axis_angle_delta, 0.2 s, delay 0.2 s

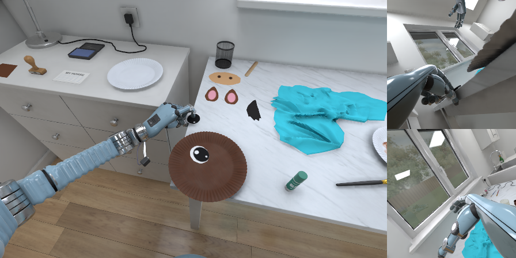R 566 -210 430, 78 55 -30, 59 -81 3, 108, tips 16 23 126, 25 155 127, 7 155 127, -11 156 122, -28 156 103. L 583 124 0, 49 -50 -71, -50 50 -71, 3, tips 17 -69 128, 16 -108 127, 7 -69 82, -10 -63 72, -20 -61 63. Camera 157 16 478, 62 13 -77, 21 -98 0

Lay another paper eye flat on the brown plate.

right position: 0.0 0.0 0.0
left position: 0.0 0.0 0.4; gripper: 0.0; thumb: -0.1 -0.3 -0.1; index: 0.1 0.6 0.0; middle: 0.0 0.0 0.0; ring: 0.0 0.0 0.0; little: 0.1 0.0 0.0
